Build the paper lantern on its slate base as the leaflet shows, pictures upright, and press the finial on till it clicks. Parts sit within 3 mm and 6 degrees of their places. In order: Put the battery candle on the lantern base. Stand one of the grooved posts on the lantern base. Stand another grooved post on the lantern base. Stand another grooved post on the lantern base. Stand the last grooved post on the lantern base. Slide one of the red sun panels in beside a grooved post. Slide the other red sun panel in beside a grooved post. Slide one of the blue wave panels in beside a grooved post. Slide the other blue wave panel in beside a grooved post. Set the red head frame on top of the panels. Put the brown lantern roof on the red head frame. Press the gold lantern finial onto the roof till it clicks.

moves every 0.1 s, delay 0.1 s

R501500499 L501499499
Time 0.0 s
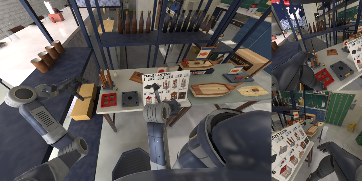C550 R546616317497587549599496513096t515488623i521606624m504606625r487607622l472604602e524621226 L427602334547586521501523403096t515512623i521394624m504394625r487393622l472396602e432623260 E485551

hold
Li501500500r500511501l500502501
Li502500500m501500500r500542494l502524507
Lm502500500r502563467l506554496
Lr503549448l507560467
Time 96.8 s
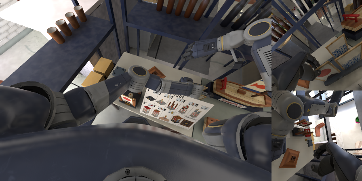C567 R576599343489587549402500479025t515527624i523566626m507566625r490540566l478539559e627569256 L591651321502600505461505408000t515460624i523445625m506445626r490460561l479461555e502583300 E508567

L485472496
L475469494
L467466493t501492498r500499499l500499499
L462464492e471492525
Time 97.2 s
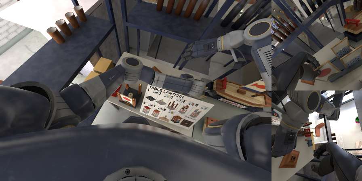C567 R576599343489587549402500479025t515527624i523566626m507566625r490540566l478539559e627569256 L581638319502600505461506408000t515460624i523444625m506445626r490459559l479459553e492580310 E508567

L460464493e470490523
L458466495r499499499l500500499e469491521
L457468497e468491519
L456469499
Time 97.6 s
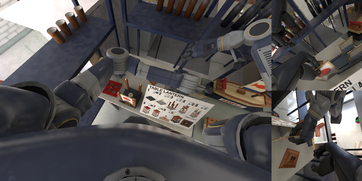C567 R576599343489587549402500479025t515527624i523566626m507566625r490540566l478539559e627569256 L564623317503600505461506408000t515460625i523444625m506445626r490458558l479459552e479576319 E508567

L456469503
L456470507
L457470511e461489512
L458470514e461486510
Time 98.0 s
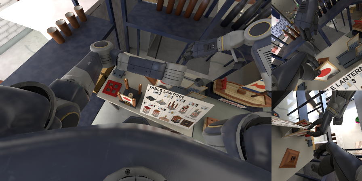C567 R576599343489587549402500479025t515527624i523566626m507566625r490540566l478539559e627569256 L545610320503600505461506408000t515460625i523444625m506445626r490458557l478459552e462573325 E508567

L459470516e460488507
L459471517t500492497i500503499m500506497e460491503
R499499499 L457474516e456492500
L454478514e453494496
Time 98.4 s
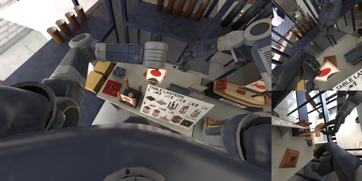C567 R577599343489587549402500479025t515527624i523566626m507566625r490540566l478539559e627569255 L527598328502600505461505408000t515460625i524444625m506446625r490458557l478459552e444569326 E508567

L451486509e450500491
L448494504e446506485
L450500500e447511479
L454505498e452511475
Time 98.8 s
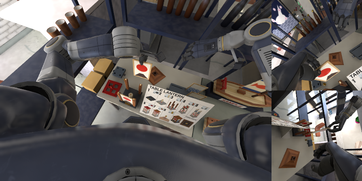C567 R577599343489587549402500479025t515527624i523566626m507566625r490540566l478539559e627569255 L506594330502600505461506408000t515460625i524444625m506446625r490458557l478459552e421571320 E508567

L470513497
L487519498
L497516499
L500510500
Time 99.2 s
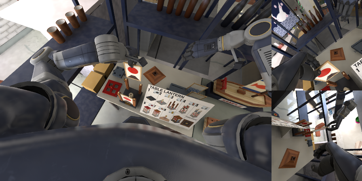C567 R577599343489587549402500479025t515527624i523566626m507566625r490540566l478539559e628569256 L498600330502600505461505408000t515460625i524444625m506446625r490458557l478459552e412576313 E508567

L500505499
L499502499
hold
hold
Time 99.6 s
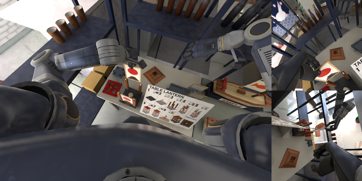C567 R577599343489587549402500479025t515527624i523566626m507566625r490540566l478539559e627569256 L497602330502600505461505408000t515460625i524444625m506446625r490458557l478459552e411577312 E508567

hold
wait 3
L500500498
hold
hold
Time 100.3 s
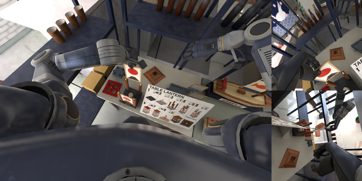C567 R577599343489587549402500479025t515527624i523566626m507566625r490540566l478539559e627569256 L498602330502600505461505408000t515460625i524444625m506446625r490458557l478459552e412577312 E508567

hold
L499502499499503500500
L499505498499505500500
L499506498499505501500
L499505498499504501500
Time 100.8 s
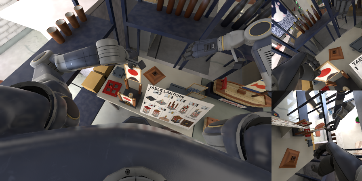C567 R577599343489587549402500479025t515527624i523566626m507566625r490540566l478539559e627569256 L498604330502600503457504410000t515460625i524444625m506446625r490458557l478459552e410578311 E508567

L499507499
L499509499
L499506499
L499503499t501492498
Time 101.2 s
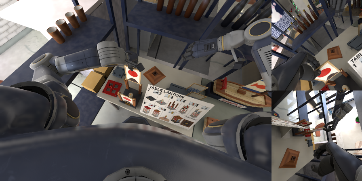C567 R577599343489587549402500479025t515527624i523566626m507566625r490540566l478539559e627569256 L498607330501600502454503411000t515460625i524444625m506446625r490458557l478459552e409580309 E508567

hold
hold
hold
L498500497
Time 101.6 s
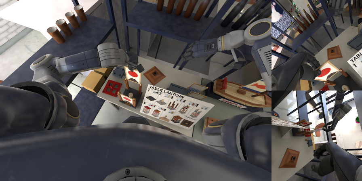C567 R577599343489587549402500479025t515527624i523566626m507566625r490540566l478539559e627569256 L498608330501600503454503411000t516461625i524444625m506446625r490458557l478459552e409580309 E508567

L498501496
L498502497
L499503499
L499505499
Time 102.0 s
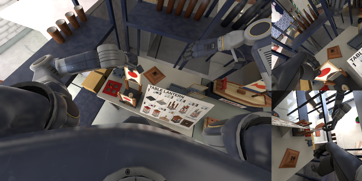C567 R577599343489587549402500479025t515527624i523566626m507566625r490540566l478539559e627569256 L497608329501600503454503411000t516461625i524444625m506446625r490458557l478459552e409581308 E508567

L499505499
L499504499
L499503499
hold
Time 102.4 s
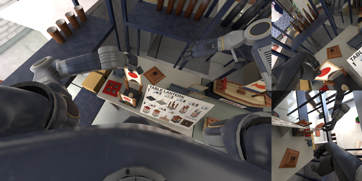C567 R577599343489587549402500479025t515527624i523566626m507566625r490540566l478539559e628569256 L497610329501600503454503411000t516461625i524444625m506446625r490458557l478459552e408582307 E508567

L500501499
hold
hold
L500494498e500494503
L500489498e501491505
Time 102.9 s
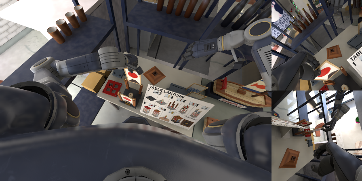C567 R577599343489587549402500479025t515527624i523566626m507566625r490540566l478539559e628569256 L497610329501600502454503411000t516461625i524444625m506447625r490458557l478459552e408581308 E508567

L499488499
L499489499
L499492499
hold
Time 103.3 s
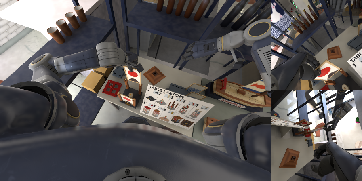C567 R577599343489587549402500479025t515527624i523566626m507566625r490540566l478539559e627569256 L497606329501600503454503411000t516461625i524444625m506447625r490458557l478459552e409579309 E508567

hold
hold
hold
hold
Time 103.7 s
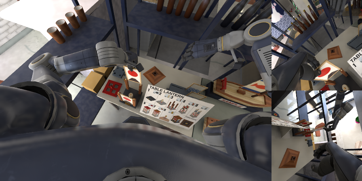C567 R577599343489587549402500479025t515527624i523566626m507566625r490540566l478539559e627569256 L497606329501600503454503411000t516461625i524444625m506447625r490458557l478459552e409579309 E508567

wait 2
L501499500500501502500
L502499500500502504500
L502500500500503505500
L502501500501503505500
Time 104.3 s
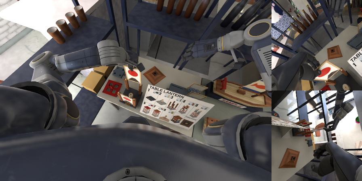C567 R577599343489587549402500479025t515527624i523566626m507566625r490540566l478539559e627569256 L498606329497600502452501412000t516461625i524444625m506447625r490458557l478459552e411577312 E508567

L501504500
L499507499
L499506498
L499503499
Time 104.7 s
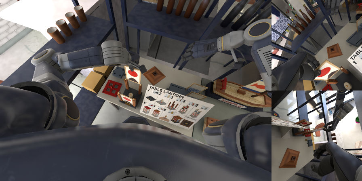C567 R577599343489587549402500479025t515527624i523566626m507566625r490540566l478539559e627569255 L498608330494600503451500413000t516461625i524444625m506447625r490458557l478459552e412577312 E508567

hold
L499500499
hold
hold
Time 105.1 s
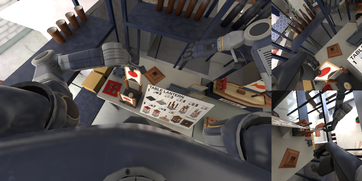C567 R577599343489587549402500479025t515527624i523566626m507566625r490540566l478539559e627569256 L498608330494600503451500413000t516461625i524444625m506447625r490458557l478459552e412577312 E508567

L499501498
L498502497
L498503498
L499503499
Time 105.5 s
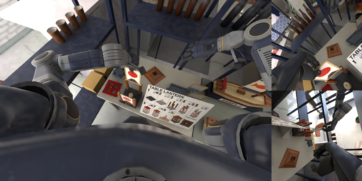C567 R577599343489587549402500479025t515527624i523566626m507566625r490540566l478539559e627569256 L498609329494600503451500413000t516461625i524444625m506447625r490458557l478459552e411578312 E508567

L499504499
L499505499
L499504499
L499503499
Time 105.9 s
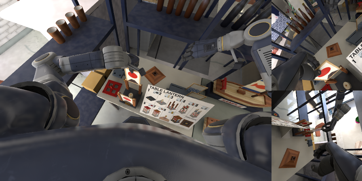C567 R577599343489587549402500479025t515527624i523566626m507566625r490540566l478539559e627569256 L498611329494600503451500413000t516461625i524444625m506447625r490458557l478459552e411579311 E508567

Lt499491497m500504498
hold
hold
L500507499
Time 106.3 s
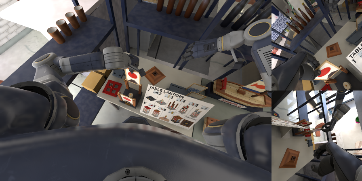C567 R577599343489587549402500479025t515527624i523566626m507566625r490540566l478539559e627569256 L498612329494600503451500413000t515461625i524444625m507446625r490458557l478459552e411579311 E508567

L500515499e498504497
L500524499499500500500
L500530499
L499536499500501500500
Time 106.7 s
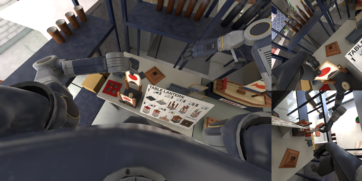C567 R577599343489587549402500479025t515527624i523566626m507566625r490540566l478539559e627569256 L498622329494600502451499413000t515461625i524444625m507446625r490458557l478459552e410583308 E508567

L499540499e497514488
L499541499500500500500e498513489
L499540499e499514489
L500537498e500514489
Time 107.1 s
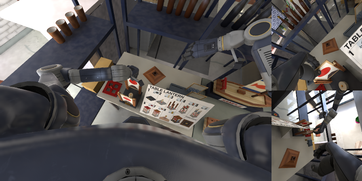C567 R577599343489587549402500479025t515527624i523566626m507566625r490540566l478539559e627569256 L498640330493600502450498413000t515461625i524444625m507446625r490458557l478459552e409590303 E508567

L499533499e501512491
L499525499
L499516499
L499508499
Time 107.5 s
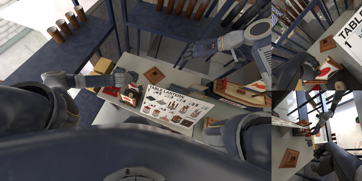C567 R577599343489587549402500479025t515527624i523566626m507566625r490540566l478539559e627569256 L498651329493600502450499413000t515461625i524444625m507446625r490458557l478459552e409594299 E508567

L499503499
L499501499
L499501499
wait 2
R504499499499506500500 L499500499t500496499i500501500m500502499
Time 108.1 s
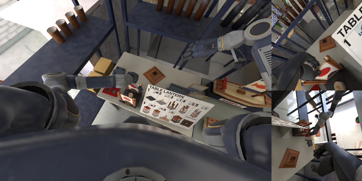C567 R577599343489587549402500479025t515527624i523566626m507566625r490540566l478539559e627569256 L498652330493600502450499413000t515461625i524444625m507446625r490458557l478459552e409594299 E508567

R509498498498512500500 L499499499t500500501i500501500m500501500
R515496497498518500500 L499498499t500502500i500499500m500499500
R519495496498523500500e505492477 Lt500502500i500497500m500497500
R520494495497526501500 Lt500503499i500495500m500496500
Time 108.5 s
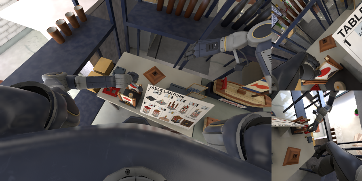C567 R583598343499588548400499500025t515527624i523566626m507566625r490540566l478539559e629567248 L498652329493600502450499413003t515463626i524443625m507445625r490458557l478459552e409594299 E508567

R520495495497526501500 L499497499t500508499i500492500m500492500r500500502l500500502
R521496495498526502500 L500489499t500510499i500492500m500491500r500500503
R521496495498527502500e502488481 L499480499i500495500r500501504l500502505
R520497494497527502500e502483483 L496472500500500499500t500503500r500500504l500501503
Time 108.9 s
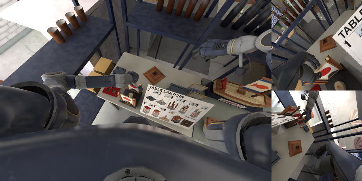C567 R593597341515590541408498539025t515527624i523566626m507566625r490540566l478539559e630564239 L498649329493600502450499413020t515471624i524435625m507436625r490458560l478459554e409593300 E508567

R520499494498526502500e501483485 L490468502499499498500m499498500r500500502l500500503
R520502494498526502500e501484485 L476468506497498495500r500500502l501500502
R520505494498527503500 L464470509496497493500r500500502
R520509494499527503500 L457472512496496492500
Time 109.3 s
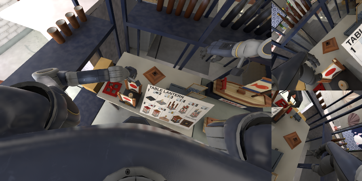C567 R603597338527592528431498573025t515527624i523566626m507566625r490540566l478539559e630557232 L491635331499600499452499412024t515473625i524434625m506433625r490459563l478460558e398585295 E508567

R520514493499527503500 L456474513496497491500r500501501l500500501e462471462
R521519493499526503500 L456476514496497492500r500501501e468470463
R522524493499527503500 L456477515496497493500e474472464
R520531493500527503500 L456477514496497492500r500501501e480476464
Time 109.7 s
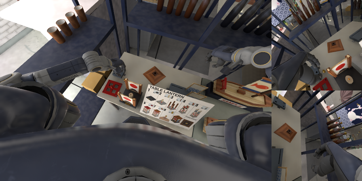C567 R613605336531594515466497594025t515527624i523566626m507566625r490540566l478539559e631557230 L473624338511599494457499410024t515473625i524434625m506433625r490459565l478461559e384573279 E508567

R518538492500526503500 L455477512497497492500e485481464
R517545491500526503500 L454478509497497492500
R515549491501525502500 L453478506496497492500
R514551491501523502500 L453478504496497493500
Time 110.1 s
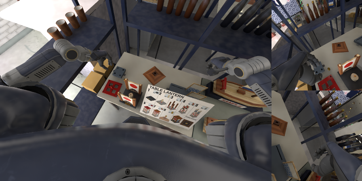C567 R621623332529596502505496600025t515527624i523566626m507566625r490540566l478539559e628572229 L453614343523597490461500408024t515473625i524434625m506433625r490460566l478460559e379567262 E508567

R513551491501522502500 L454479503497497493500
R511547492500518502500e486536503 L454480502497497492500e499503481
R508541494500513501500e488526503 L453481501497497491500e500502486
R506535496500507500500e490520502 L455484502497497490500e501503491
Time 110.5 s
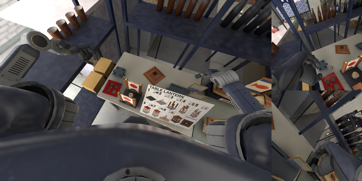C567 R627644328526596495535496594025t515527624i523566626m507566625r490540566l478539559e622587230 L433605344535593487465500406024t515473625i524434625m506433625r490460566l478460559e379568253 E508567

R504529498e492515501 L459487502497497491500e501503497
R503521498e494510500 L469491501497498493500e500502500
R502514499e496506500 L481494500498498495500
R501508499e498503500 L492497500
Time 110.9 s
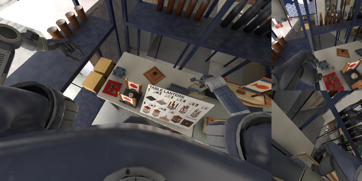C567 R629656328526596494538496592025t515527624i523566626m507566625r490540566l478539559e620592230 L418599345547587485469501405024t515473625i524434625m506433625r490460566l478460559e379569252 E508567

R500504499 L498499499
hold
hold
hold
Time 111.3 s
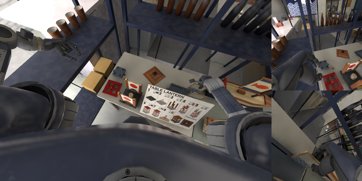C567 R628658328526596494538496592025t515527624i523566626m507566625r490540566l478539559e619593230 L416599345548586485470500405024t515473625i524434625m506433625r490460566l478460559e379569252 E508567

hold
R501499499
R502499499
hold
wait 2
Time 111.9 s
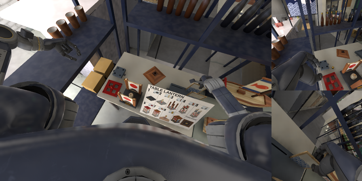C567 R629657328526596494538496592025t515527624i523566626m507566625r490540566l478539559e619592230 L416599345548586485470500405024t515473625i524434625m506433625r490460566l478460559e379569252 E508567

Rt500504500i500494500m500494500
hold
Rt500504500i500493499m500494499
Rt500504500i500493499m500494499
Rt500504500i500494500m500495500
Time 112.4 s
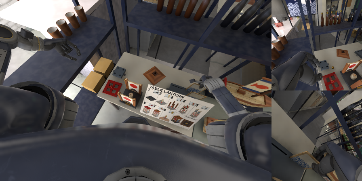C567 R629657328526596494538496592012t515532624i524558625m507558625r490540566l478539559e619592230 L416599345548586485470500405024t515473625i524434625m506433625r490460566l478460559e379569252 E508567

Rt500504500i500496500m500496500
Rt500504500i500495500m500495500
Rt500504500i500496500m500495500
Rt500504500
